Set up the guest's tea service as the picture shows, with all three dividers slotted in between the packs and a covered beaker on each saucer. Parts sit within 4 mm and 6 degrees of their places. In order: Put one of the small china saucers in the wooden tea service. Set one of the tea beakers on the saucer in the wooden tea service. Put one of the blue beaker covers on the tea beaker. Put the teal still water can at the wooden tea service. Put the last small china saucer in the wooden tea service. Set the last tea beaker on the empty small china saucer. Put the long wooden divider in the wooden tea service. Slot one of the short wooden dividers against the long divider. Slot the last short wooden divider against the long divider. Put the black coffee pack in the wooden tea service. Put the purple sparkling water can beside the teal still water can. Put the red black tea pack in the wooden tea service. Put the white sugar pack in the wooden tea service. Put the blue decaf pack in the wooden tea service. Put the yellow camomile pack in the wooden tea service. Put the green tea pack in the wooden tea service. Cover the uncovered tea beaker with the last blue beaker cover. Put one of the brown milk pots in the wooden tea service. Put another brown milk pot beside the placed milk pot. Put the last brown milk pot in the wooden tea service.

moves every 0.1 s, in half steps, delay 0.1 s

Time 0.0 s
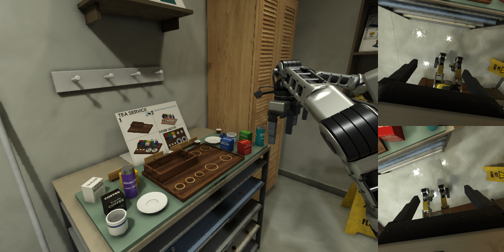C518 R631571471500600500577500564110e699533452 L574561399500600500577500564110e573531331

hold
R500498500 L500498500
R500490500e500490500 L500490500e500490500
R500480500e500478500 L500478500e500478500
R500468500e500468500 L500468500e500468500
R500462500e500462500 L500462500e500462500
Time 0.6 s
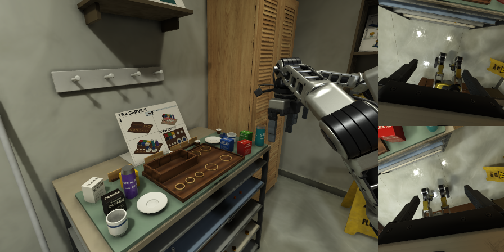C518 R631569471500600500577500564110e699530452 L574559399500600500577500564110e573529331

R500452500e498458500 L500454500e502458502
R500448500e496456497 L500448500e504456503
R500452500e498458500 L500452500e502458502
R500458500e500458500 L500458500e500458500
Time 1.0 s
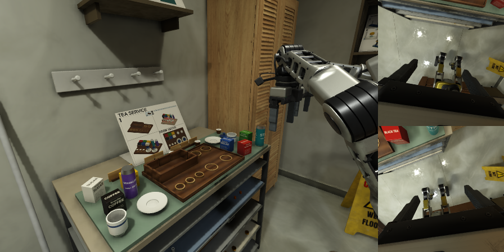C518 R631559471500600500577500564110e699522452 L574549399500600500577500564110e573520332

R500460500e500458500 L500460500e498458500
R500460500e500458500 L500458500e500458500
R500460500e500460500 L500460500e500460500
R500462500e500460502 L500462500e500460500
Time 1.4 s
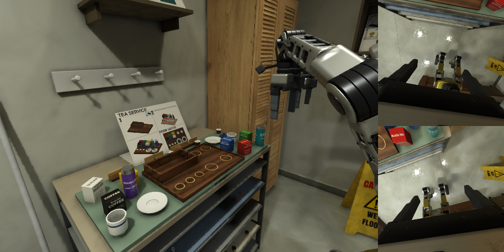C518 R632550471500600500577500564110e699513452 L574540399500600500577500564110e573511332

R500460500e500460500 L500460500e500458500
R500460500e500458500 L500460500e498460500
R500458500e500458500 L500458500e500458500
R500458500e500458500 L500458500e500458500
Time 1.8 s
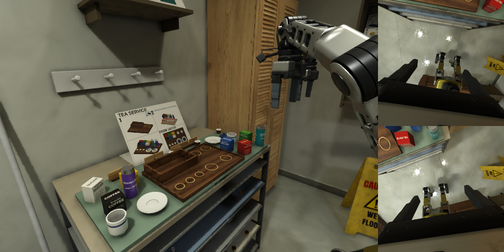C518 R632542471500600500577500564110e699504452 L574531399500600500577500564110e573502332

R500460500e500458500 L500460500e500458500
R500460500e500458500 L500460500e500458500
R500458500e500458500 L500460500e500458500
R500456500e500458500 L500456500e500458500
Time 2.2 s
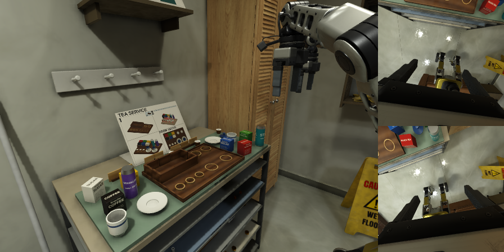C518 R631533471500600500577500564110e699495452 L574523399500600500577500564110e573493332

R500458500e500458500 L500456500e500458500
R500460500e500458500 L500458500e500458500
R500460500e500460502 L500460500e500458500
R500458500e500460500 L500460500e500458500
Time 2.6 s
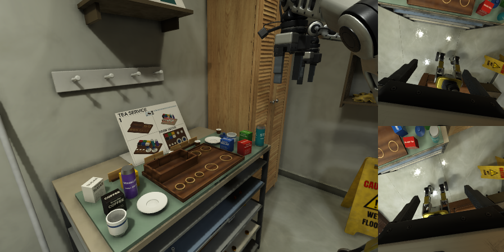C518 R631524471500600500577500564110e699486452 L574513399500600500577500564110e573484332

R500462500e502460500 L500462500e498460500
R500470500e504460503 L500470500e496462497
R500480500e504470503 L500480500e497470495
hold
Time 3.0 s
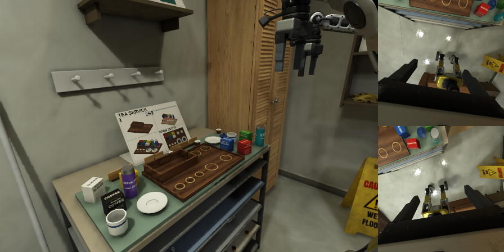C518 R631516471500600500577500564110e699478452 L574505399500600500577500564110e573476331

hold
hold
hold
hold
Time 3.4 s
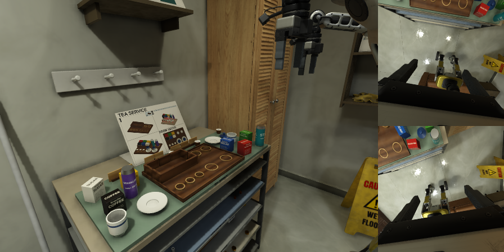C518 R631515471500600500577500564110e699476452 L574505399500600500577500564110e573474331

R500498500 B500500502
B500500509
B500500520
B500500533
L498500498 B500500545
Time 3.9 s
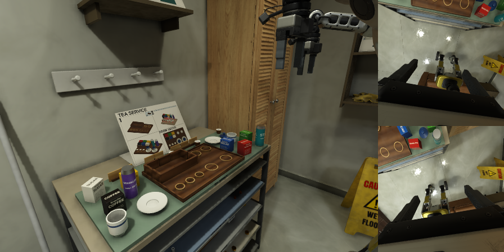C518 R629515470500600500575500566110e697476453 L573504397500600500575500566110e574474329

R498500500 B500500555
B500500563
R498500498 B500500570
R498498498 L500498498 B500500575
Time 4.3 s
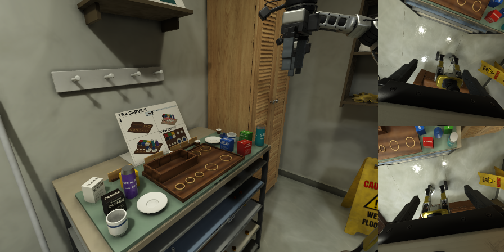C518 R612515463500600500564500577110e682476456 L569505381500600500564500577110e580474314

B500500578
B500500579
R500500500 L500500500 B500500578
B500500575
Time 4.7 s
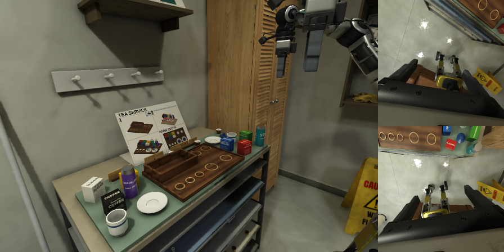C518 R590515447500600500545500589110e659476457 L567504358500600500545500589110e592474295

B500500570
B500500563
B500500555
R502500502 B500500545
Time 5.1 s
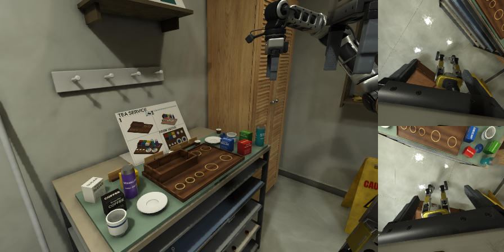C518 R573515429500600500525500597110e639476453 L569504337500600500525500597110e608474281

B500500533
L500500502 B500500521
B500500509
R502500502 L499500504 B505500497
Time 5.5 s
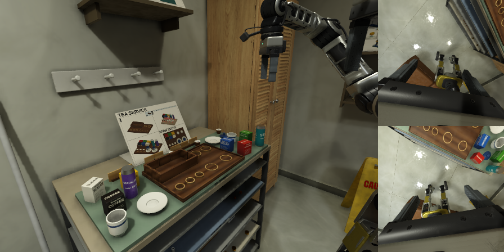C518 R567515419500600500515500599110e630476450 L572504327500600500515500599110e617474275

B515500486
B527499476
R493504503 B538499466
R495502503 B548498457
